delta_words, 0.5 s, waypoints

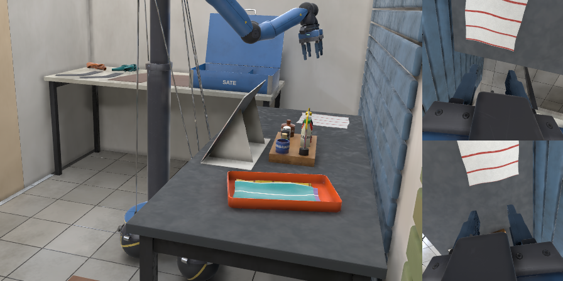R 502 229 2227, 20 98 -7, 93 -21 -31, 49. L 561 232 2402, 19 98 -6, -93 20 31, 49. Base. Camera 568, 1 29 96, 100 -4 0

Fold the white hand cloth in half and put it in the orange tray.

R right 1 L right 1 B545493496
